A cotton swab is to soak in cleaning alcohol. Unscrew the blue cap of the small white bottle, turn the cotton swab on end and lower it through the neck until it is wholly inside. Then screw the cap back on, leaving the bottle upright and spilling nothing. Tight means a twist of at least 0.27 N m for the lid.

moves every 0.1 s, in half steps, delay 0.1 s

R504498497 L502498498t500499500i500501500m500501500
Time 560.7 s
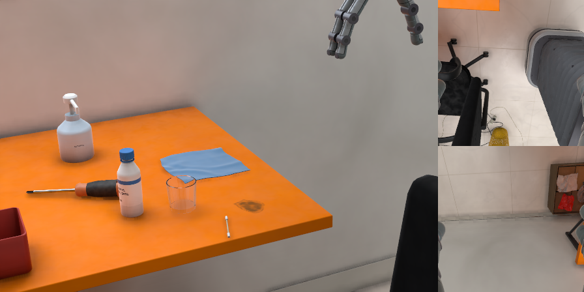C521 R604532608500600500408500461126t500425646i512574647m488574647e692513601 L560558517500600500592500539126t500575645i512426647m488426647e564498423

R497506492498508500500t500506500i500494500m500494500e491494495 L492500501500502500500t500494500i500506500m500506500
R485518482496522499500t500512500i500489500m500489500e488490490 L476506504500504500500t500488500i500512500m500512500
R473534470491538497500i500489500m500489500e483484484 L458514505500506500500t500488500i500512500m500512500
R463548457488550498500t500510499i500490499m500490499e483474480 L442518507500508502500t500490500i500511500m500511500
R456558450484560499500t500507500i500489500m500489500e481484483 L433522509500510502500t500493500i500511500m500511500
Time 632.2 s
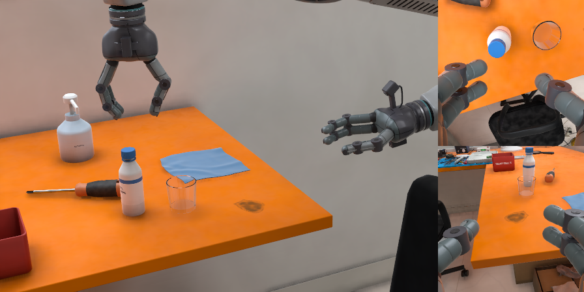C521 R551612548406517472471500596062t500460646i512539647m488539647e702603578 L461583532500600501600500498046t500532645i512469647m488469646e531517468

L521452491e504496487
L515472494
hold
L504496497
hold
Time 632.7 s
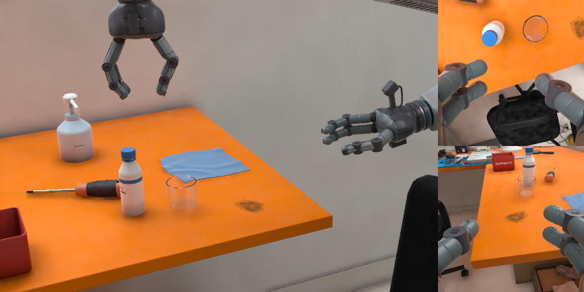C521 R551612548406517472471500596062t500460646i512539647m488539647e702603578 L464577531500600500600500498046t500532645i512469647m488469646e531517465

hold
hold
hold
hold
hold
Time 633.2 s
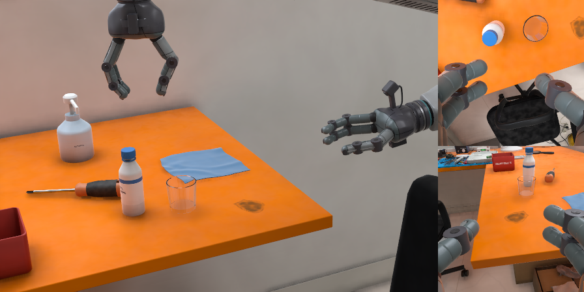C521 R551612548406517472471500596062t500460646i512539647m488539647e702603578 L464577531500600500600500498046t500532645i512469647m488469646e531516465

hold
hold
hold
hold
hold
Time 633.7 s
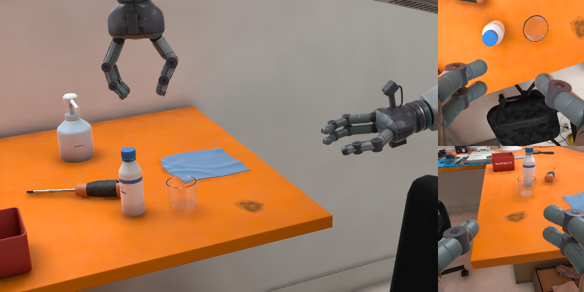C521 R551612548406517472471500596062t500460646i512539647m488539647e702603578 L464577531500600500600500498046t500532645i512469647m488469646e531516465

done
